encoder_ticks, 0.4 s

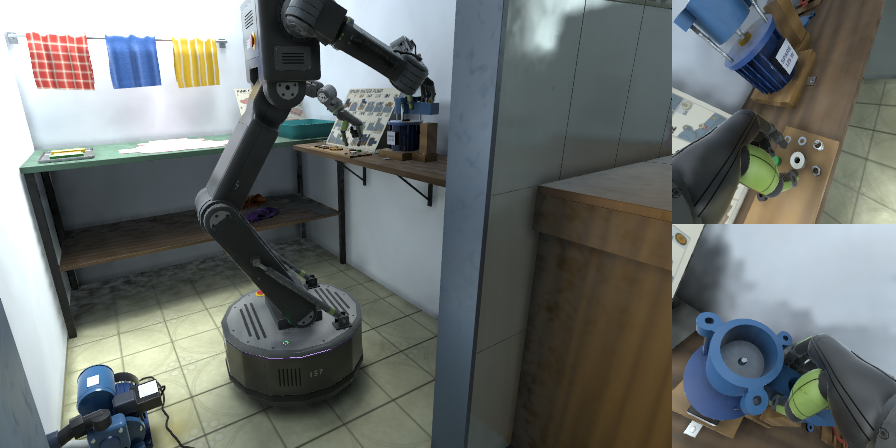R joints 59 9 -61 90 28 -86 55, 542 44 957, 0 6 -100, 99 16 1, 34, tips 15 22 124, 21 70 125, 4 71 125, -13 70 122, -28 70 110. L joints 29 73 -65 120 37 -36 31, 373 256 811, 0 1 -100, -85 52 1, 20, tips 15 -22 124, 16 -71 126, 6 -44 74, -10 -41 66, -21 -39 60. Torso joints 457. Base. Camera -329 -1296 1027, 35 88 -32, 93 -38 -3
2718,2152,1354,3077,2364,1071,2668,34,15,22,124,21,70,125,4,71,125,-13,70,122,-28,70,110,2375,2874,1305,3419,2471,1637,2399,20,15,-22,124,16,-71,126,6,-44,74,-10,-41,66,-21,-39,60,457,0,0,2048

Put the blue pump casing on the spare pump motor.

2692,2155,1343,3064,2343,1103,2670,19,14,57,111,20,51,120,4,60,122,-12,66,121,-27,67,109,2375,2874,1306,3419,2471,1638,2400,20,15,-22,124,15,-71,126,7,-44,75,-10,-41,66,-22,-39,60,457,0,0,2048
